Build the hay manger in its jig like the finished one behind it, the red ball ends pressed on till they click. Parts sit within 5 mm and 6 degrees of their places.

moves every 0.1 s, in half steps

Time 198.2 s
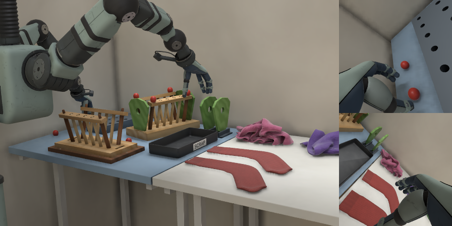C512 R518570646500600500572500569081t513490603i518589604m503590605r489590602e468499571 L400620801500600500477500403052t512493605i520428606m506429605r492466555e367520738

hold
L500500498
hold
L502500498
L502500496
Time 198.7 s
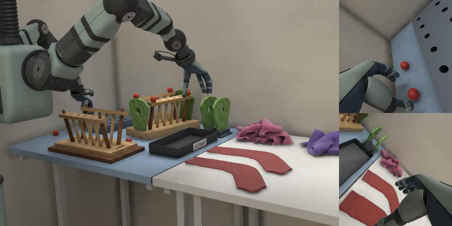C512 R518570646500600500572500569081t513490603i518589604m503590605r489590602e468499572 L401620801500600500477500403052t512493605i520428606m506429605r492466555e367520738

hold
hold
L498504498t500501500
L496520498t500497500i500503500m500504500
L494538497t500496500i500504500m500505500
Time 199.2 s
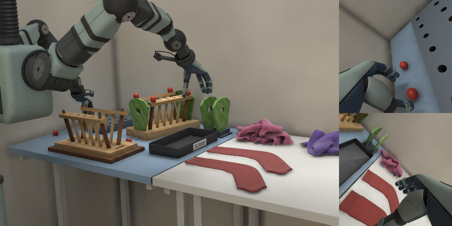C512 R518570646500600500572500569081t513490603i518589604m503590605r489590602e468499572 L400621801500600500477500403051t512493605i520429606m506429605r492466555e368521738

L494544497i500504500
L496540498t500496500i500504500m500505500
L498524498t500496500i500505500m500505500
L498510498t500496500i500505500m500505500
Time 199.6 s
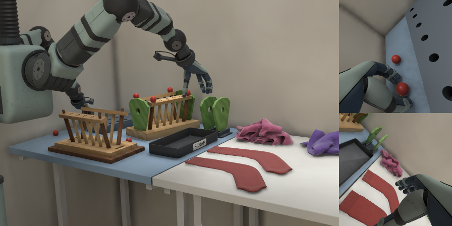C512 R518570646500600500572500569081t513490603i518589604m503590605r489590602e468499572 L400629801500600500477500403041t513488605i520434606m506436605r492466555e369527740

Lt500496500i500505500m500505500
Lt500496500i500506500m500505500
Lt500495500i500506500m500505500
Lt500495500i500506500m500505500
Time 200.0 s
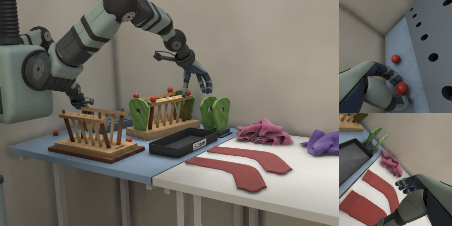C512 R518570646500600500572500569081t513490603i518589604m503590605r489590602e468499572 L400629800500600500477500403030t513483605i520441606m506442605r492466555e369527740

Lt500495500i500506500m500505500
Lt500495500i500506500m500505500
Lt500495500i500506500m500505500
Lt500499500m500505500
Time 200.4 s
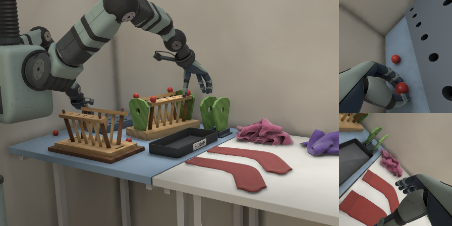C512 R518570646500600500572500569081t513490603i518589604m503590605r489590602e468499572 L400629801500600500477500403020t513479605i520447606m506447605r492466555e369527740

Lt500496499i500503499m500501499
Lt501491497i499504498m500502498r500500499
Lt501485496i499505498m499503498r500500497
hold
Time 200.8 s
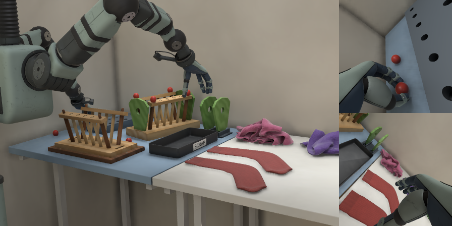C512 R518570646500600500572500569081t513490603i518589604m503590605r489590602e468499572 L400629801500600500477500403018t513478604i520447606m505447605r492466554e369527740

Lt501488497i499507498m500505498
Lm500505498r500500498
Lt501492498i499506498m500503499r500500498
L498502500r500500498
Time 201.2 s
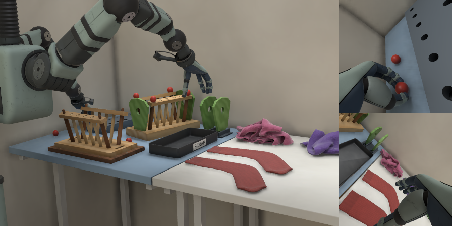C512 R518570646500600500572500569081t513490603i518589604m503590605r489590602e468499572 L400629801500600500477500403018t512477604i520447606m505448605r492466551e369527740

Lr500500498
Lr500500498
hold
L498500498
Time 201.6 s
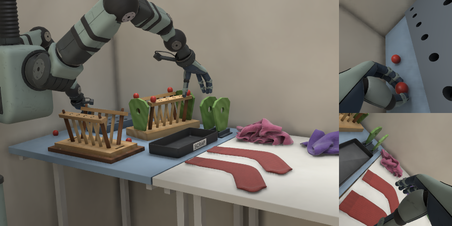C512 R518570646500600500572500569081t513490603i518589604m503590605r489590602e468499572 L400629801500600500477500403018t512478604i520447605m505448605r492466549e369527740

L498488498r500499499
L498470496
L502450480500498502500
L510434455496494502500
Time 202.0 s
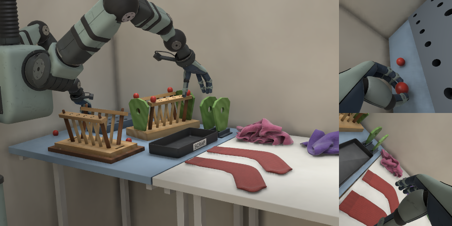C512 R518570646500600500572500569081t513490603i518589604m503590605r489590602e468499572 L400621798499600500478499402018t512478604i520447605m505448605r492465548e368521738

L518430432494492505500r500499499
L520436416493490507500
L521440410493488507500t501490498i499506498m500504499
L521442408491488507500t502489497i499507498
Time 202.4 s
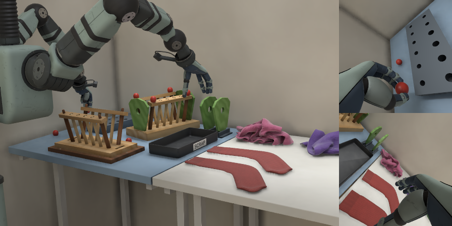C512 R518570646500600500572500569081t513490603i518589604m503590605r489590602e468499572 L405607779495600494486494401018t512478604i520447605m505448605r492464547e371505729

L521444410491488507500t502488497m500505498r500499500
L521444410493488507500
L519444408493488507500
L521444408491488507500t501488497
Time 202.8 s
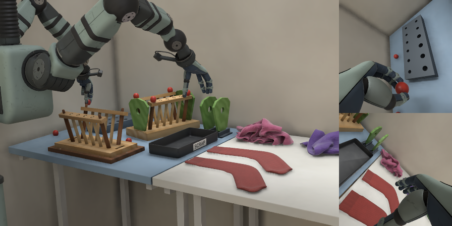C512 R518570646500600500572500569081t513490603i518589604m503590605r489590602e468499572 L409595762491599489494488401017t513478604i520447605m505448605r492464547e374493716

L521444408491488509500
L521444410493488509500
L519448410493488507500
L517456410493490507500
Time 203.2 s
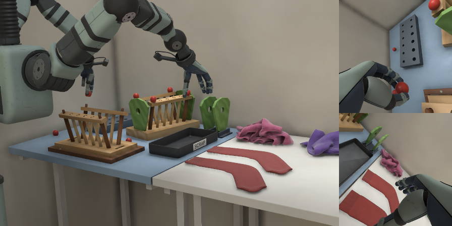C512 R518570646500600500572500569081t513490603i518589604m503590605r489590602e468499572 L414582739486597482505483402017t513478604i520447605m505448605r492464547e375485702

L509482429495492507500
L500518458496496504500t500490498m500503499
L494532482t500491498i499506498m500502499
L496520496t500492498
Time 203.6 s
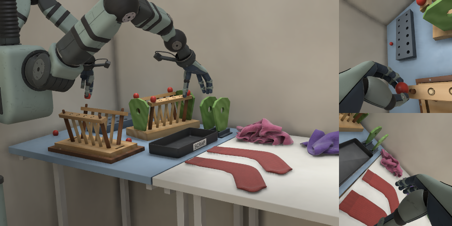C512 R518570646500600500572500569081t513490603i518589604m503590605r489590602e468499572 L414583731484597480508481402018t513478604i520447605m505448605r492464547e377484697

hold
hold
hold
L496504498
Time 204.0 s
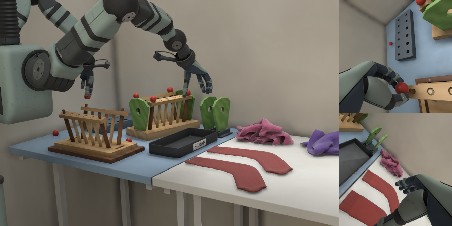C512 R518570646500600500572500569081t513490603i518589604m503590605r489590602e468499572 L414584730484597480508481402018t512478604i520448605m505448605r492464547e377485697

L496510500
L496514500498500500500
L496514500
L496512498
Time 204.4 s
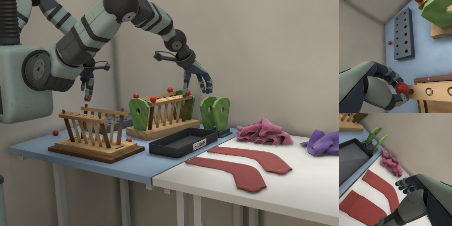C512 R518570646500600500572500569081t513490603i518589604m503590605r489590602e468499572 L414586731484596479508480402018t512478604i520448605m505448605r492464547e378485698

L496512496
L496512496
L494514499
L494514499t502491498
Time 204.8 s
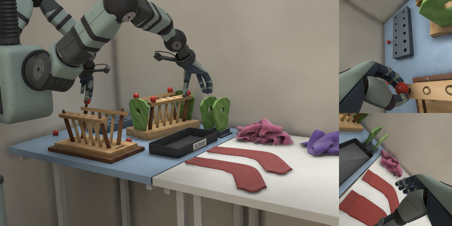C512 R518570646500600500572500569081t513490603i518589604m503590605r489590602e468499572 L414589730484596479508480402018t512478604i520448605m505448605r492464547e379486699

L496512498
L496512496
L496512496
L496510498
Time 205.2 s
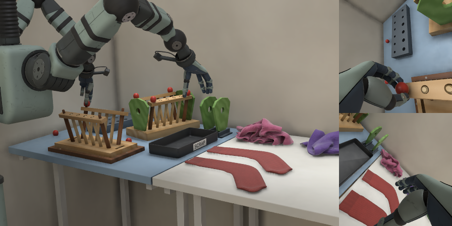C512 R518570646500600500572500569081t513490603i518589604m503590605r489590602e468499572 L413591729484596479508480402018t513478604i520448605m505448605r492464547e380487700

hold
hold
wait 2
Lt501493499i499504499m500502500
Lt500498500i500501500m500501500
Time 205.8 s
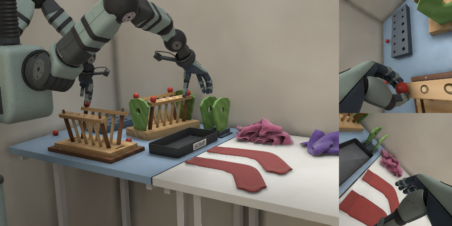C512 R518570646500600500572500569081t513490603i518589604m503590605r489590602e468499572 L413591729484596479508480402018t513478604i520448605m505448605r492464547e380488700

Lt500501500i500499500m500499500
hold
Lt500501500i500499500m500499500
Lt500501500i500499500m500498500
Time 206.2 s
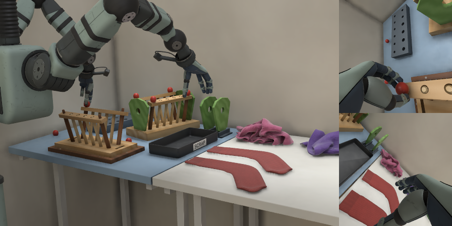C512 R518570646500600500572500569081t513490603i518589604m503590605r489590602e468499572 L413591729484596479508480402021t513480605i520446605m505447605r492464547e380488700

Lt500503500i500497500m500497500
Lt500506500i500492500m500492500r500501502
Lt500504500r500501504
Lt500502500r500501504
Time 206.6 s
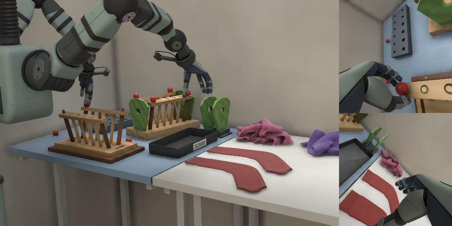C512 R518570646500600500572500569081t513490603i518589604m503590605r489590602e468499572 L413591729484596479508480402032t512484605i520440606m505440605r492464549e380488700

Lr500501505
Lt500499500m500499500r500501504
Lr500501504
L498498500
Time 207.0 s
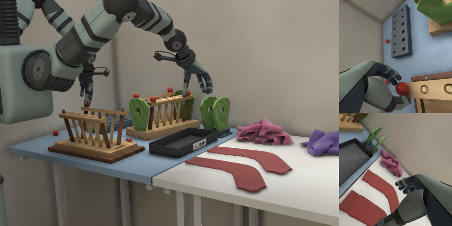C512 R518570646500600500572500569081t513490603i518589604m503590605r489590602e468499572 L413591729484596479508480402033t512484605i520438606m505438605r492466554e380488700

L498496500
L498488502
L500480504
L502476496
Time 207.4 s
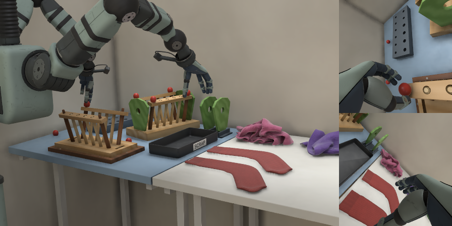C512 R518570646500600500572500569081t513490603i518589604m503590605r489590602e468499572 L414588730484596479508480402033t513484605i520438606m505438605r492466555e379486699

L501478486
L500484480498500498500
L500490476
L500498484
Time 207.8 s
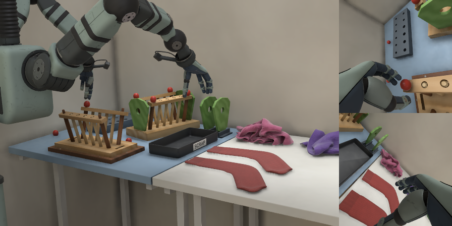C512 R518570646500600500572500569081t513490603i518589604m503590605r489590602e468499572 L414584726485596478508479403033t513484605i520438606m505438605r492466555e377484696

hold
L498502500
hold
hold
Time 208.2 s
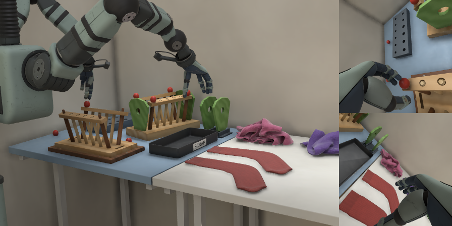C512 R519570646500600500572500569081t513490603i518589604m503590605r489590602e468499572 L415584725485596478508479403033t513484605i520438606m505438605r492466555e377484696

hold
L496502500
hold
L496502500
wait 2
L496510496502500502500
L493518495
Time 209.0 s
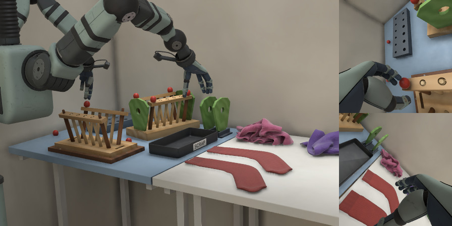C512 R518570646500600500572500569081t513490603i518589604m503590605r489590602e468499572 L414585725484596479508480402033t513484605i520438606m505438605r492466555e378484696

L495520494
L496518496
L493518495m500499501
L493522493i499500500
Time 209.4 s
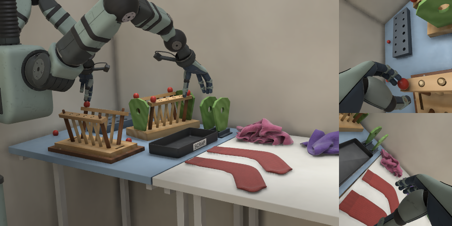C512 R518570646500600500572500569081t513490603i518589604m503590605r489590602e468499572 L414586725484597480509481402032t513484605i520438605m505439604r492466555e379485696

L493526491
L495528490m501496503
Lm501495504
L497520488m501493506
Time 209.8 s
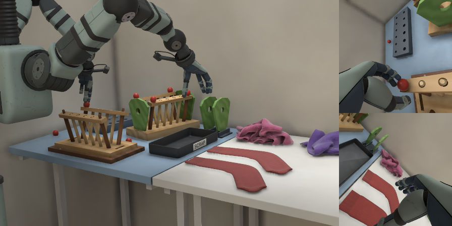C512 R518570646500600500572500569081t513490603i518589604m503590605r489590602e468499572 L414587725484597481509482402031t513484605i520437605m505442601r492466555e380486696

L497510490m501491507
L499500494i500501500m501490507
L502492498m501490506
L500488500
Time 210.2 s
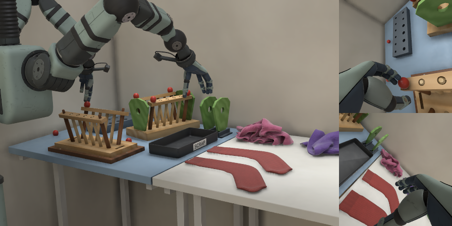C512 R519571646500600500572500569081t513490603i518589604m503590605r489590602e468499572 L414586725483596480508481402035t513484605i520437605m505434608r492466555e379485695

L498488502m501500500
Lm500505498
Lm499505497
Lm499504498
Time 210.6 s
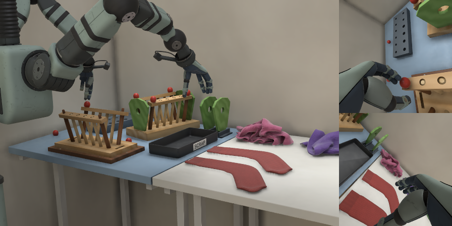C512 R518570646500600500572500569081t513490603i518589604m503590605r489590602e468499572 L414584725484596479508480402034t513484605i520438605m506436607r492466555e378484695

hold
hold
L498502500
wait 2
L499490510t500501500i500498500m500499500
L500480522t500505500i500495500m500495500
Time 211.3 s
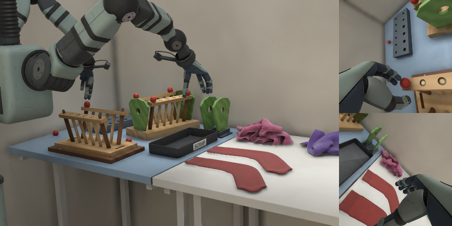C512 R518570646500600500572500569081t513490603i518589604m503590605r489590602e468499572 L415583726484596479508480402033t513484605i520438605m505438606r492466555e378484695

L497494551504504496500t500508500i500492500m500492500
L494516581505508493500t500509500i500492500m500492500
L491526597505508493500t500506500m500495499
L492528601505510493500
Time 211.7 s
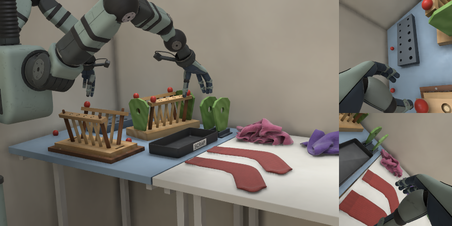C512 R518570646500600500572500569081t513490603i518589604m503590605r489590602e468499572 L415584738486597482504482402049t512491605i520430605m505430606r492466555e377486702

L492528601505510493500
L492528599507510493500
L490528599507510493500
L490528599507510493500
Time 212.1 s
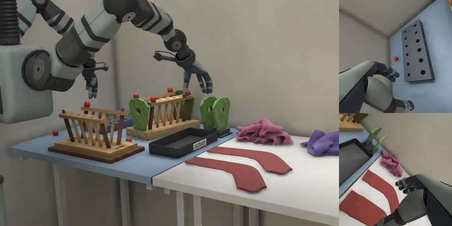C512 R518570646500600500572500569081t513490603i518589604m503590605r489590602e468499572 L414590761489598486496486401052t512493605i520429605m505429605r492466555e376493714

L492528601507508493500
L492526601507508493500
L492526599507510493500
L492528599507510493500
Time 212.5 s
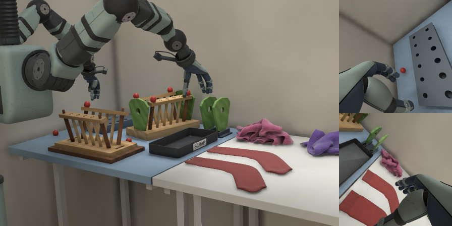C512 R518570646500600500572500569081t513490603i518589604m503590605r489590602e468499572 L413596786494599492487492401052t512493605i520429605m505429605r492466555e375503724

L492528599507510493500
L491528597507510493500
L493534593507508493500
L494544587505508493500
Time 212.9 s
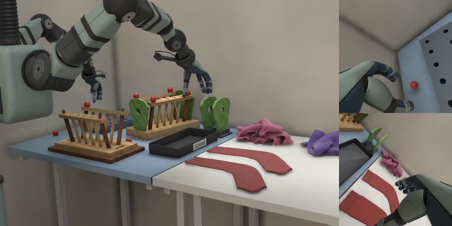C512 R518570646500600500572500569081t513490603i518589604m503590605r489590602e468499571 L412602808498600497480497402052t512493605i520429605m505429605r492466555e374517734

L494560565506506495500
L494572541504504498500
L498566518
L498550504502502498500
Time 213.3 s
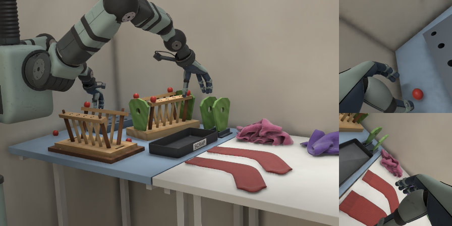C512 R518570646500600500572500569081t513490603i518589604m503590605r489590602e468499571 L411616819499600499477499403052t512493605i520429605m505429605r492466555e374535739

L500526498
hold
hold
hold
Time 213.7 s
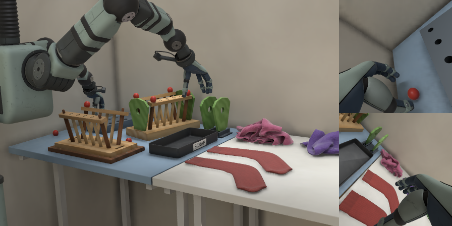C512 R518570646500600500572500569081t513490603i518589604m503590605r489590602e468499571 L411620819500600500476500403052t512493605i520429605m505429605r492466555e374538739

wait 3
L500500496
hold
L498500498
hold
hold
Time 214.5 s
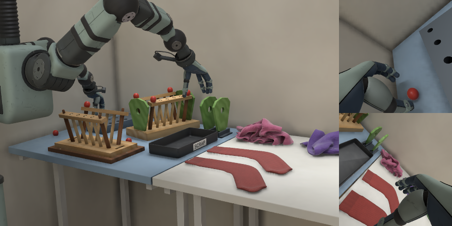C512 R518570646500600500572500569081t513490603i518589604m503590605r489590602e468499571 L411620818500600500476500403052t512493605i520429605m505429605r492466555e374538739

L496518498t500496500i500503500m500503500
L494538497t500495500i500505500m500505500
L494546497t500495500
L496540498t500496500i500505500m500505500
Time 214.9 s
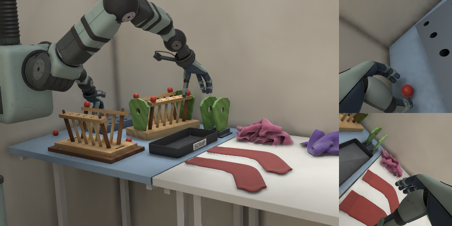C512 R518570646500600500572500569081t513490603i518589604m503590605r489590602e468499571 L411626818500600500476500403044t512489605i520432605m505433605r492466555e374543739

L498526498t500496500i500505500m500505500
Lt500496500i500505500
L498500498t500496500i500505500m500504500
Lt500496500i500505500m500504500
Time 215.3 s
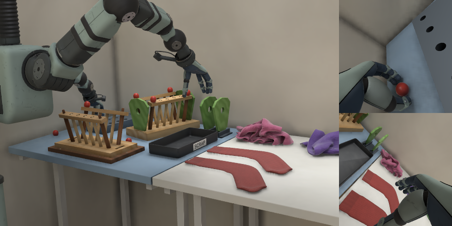C512 R518570646500600500572500569081t513490603i518589604m503590605r489590602e468499571 L411629818500600500476500403034t513485605i520438605m505438605r492466555e374546739

Lt500496500i500505500m500504500
Lt500495500i500505500m500504500
Lt500495500i500505500m500504500
Lt500495500i500505500m500504500
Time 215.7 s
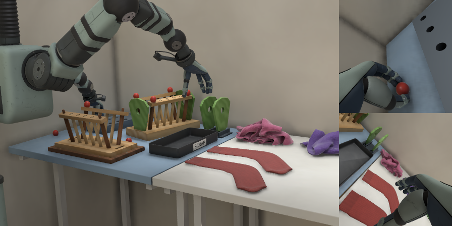C512 R518570646500600500572500569081t513490603i518589604m503590605r489590602e468499571 L411629818500600500476500403026t513481605i520443605m505442605r492466555e374546739

Lt500495500i500505500m500504500
Lt500499500i500501500m500504501
Lm500504500
Lm500505500
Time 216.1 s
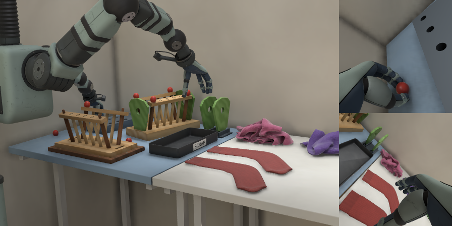C512 R518570646500600500572500569081t513490603i518589604m503590605r489590602e468499571 L411629818500600500476500403020t512479605i520445606m505446606r492466555e374546739

Lt501493499i500504499m500501499
Lt501488497i500506498m500502498r500500498
L498498498t501488497
L498480496i499506498r500500497
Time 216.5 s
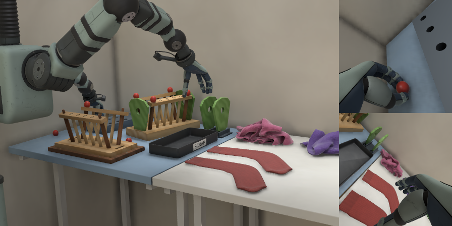C512 R518570646500600500572500569081t513490603i518589604m503590605r489590602e468499571 L411629818500600500476500403018t512477605i521446606m505448605r492466555e374546739

L499456494t501491498i498507499
L506432479500502500500i498508498r500500498
L514420460498506502500m500503499r500500498
L524426435496512502500r500500498
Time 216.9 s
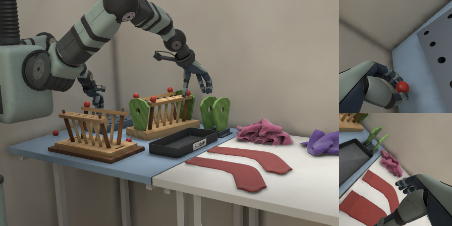C512 R518570646500600500572500569081t513490603i518589604m503590605r489590602e468499571 L412615814500600500474500403017t512476605i520446606m505448604r492466552e374530738

L530444417494516505500t502490498r500500498
L535458406494518505500r500500498
L537468402492518503500t502489497i499508498r500500498
L539470400492518503500r500499498
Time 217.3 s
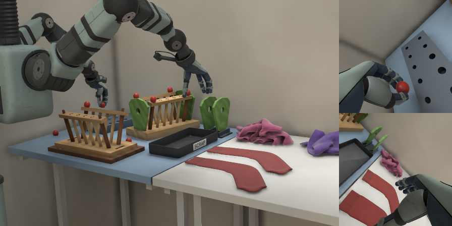C512 R518570646500600500572500569081t513490603i518589604m503590605r489590602e468499572 L420605794497600496462495408016t512476605i520446606m505448604r492466549e375512731

L538470400492518503500t502488497
L537470400494518503500t502489497e504452461
L539470400492518503500
L537470402492518503500i498509497r499499499
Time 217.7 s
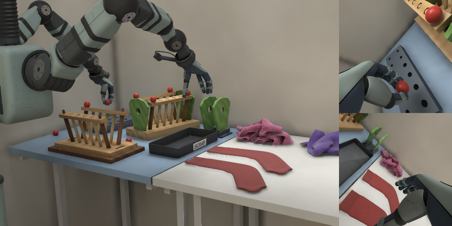C512 R518570646500600500572500569081t513490603i518589604m503590605r489590602e468499572 L428598772494599492450490414016t512476605i521446606m505448604r492465548e376501722

L539470402492518503500
L539470400492520503500
L537470400492520501500t502492498i499507498m500501500
L537470402492518501500
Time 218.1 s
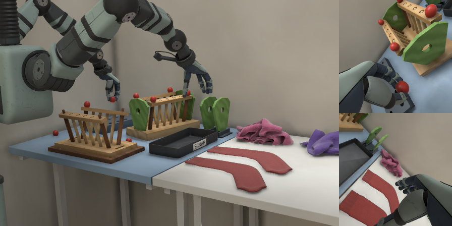C512 R518570646500600500572500569081t513490603i518589604m503590605r489590602e468499572 L437591750490599488438485423016t512476605i520446606m505448604r491464547e378494712

L537470402490518501500
L537470402490518501500
L537470402492518501500
L537470402492518501500
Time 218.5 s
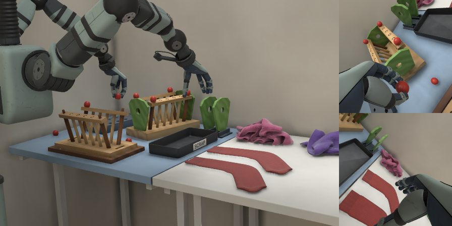C512 R518570646500600500572500569081t513490603i518589604m503590605r489590602e468499572 L445584729487598483428479433016t512476605i521446606m505448605r491464547e379489703

L537472402492518501500
L533478404492518501500
L528490411492516501500
L514514440494508499500
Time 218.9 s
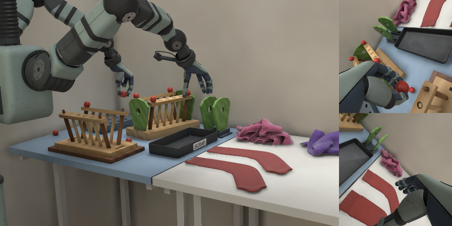C512 R518570646500600500572500569081t513490603i518589604m503590605r489590602e468499572 L453579707484597480421475445016t512476605i521446606m505448605r491464547e382487695

L499534472
L493528491498502500500
hold
hold
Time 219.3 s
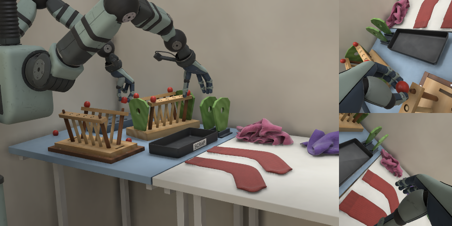C512 R518570646500600500572500569081t513490603i518589604m503590605r489590602e468499572 L453584704483596479420474446016t512476605i521446606m505448605r491464547e384488695

hold
Lt503492498i498508498m500501500
hold
L496502502
